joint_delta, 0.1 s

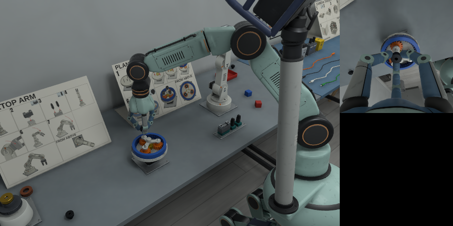R joints -48 27 78 -9 68 -167, 376 409 929, 0 1 -100, -79 -61 -1, 20, tips 0 -18 146, 16 9 147, -16 9 146. Torso joints 147. Base. Camera -352 829 1586, 65 -49 -58, -61 -79 -1

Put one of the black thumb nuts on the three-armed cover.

R501502509500487501485t500509496i490492494m510494495 B500500500
